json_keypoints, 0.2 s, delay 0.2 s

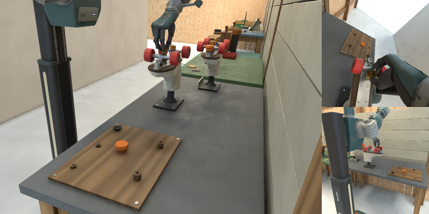R 480 -1 1036, 1 0 -100, -31 -95 0, 15, tips 15 31 124, 24 62 125, 6 62 124, -10 43 56, -22 42 51. Base. Camera 815 -921 1199, -32 86 -40, 93 36 5
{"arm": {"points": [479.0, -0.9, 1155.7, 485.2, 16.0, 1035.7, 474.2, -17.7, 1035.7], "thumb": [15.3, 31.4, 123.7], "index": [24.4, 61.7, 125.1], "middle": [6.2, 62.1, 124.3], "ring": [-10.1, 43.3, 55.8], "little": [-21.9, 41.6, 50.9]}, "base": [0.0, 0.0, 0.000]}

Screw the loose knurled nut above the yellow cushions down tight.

{"arm": {"points": [479.3, -2.2, 1159.2, 484.9, 16.9, 1039.3, 475.1, -19.8, 1039.1], "thumb": [15.1, 30.4, 123.7], "index": [24.4, 62.8, 125.1], "middle": [6.2, 63.2, 124.4], "ring": [-10.4, 42.9, 55.6], "little": [-21.3, 40.8, 51.2]}, "base": [-0.1, 0.0, 0.000]}
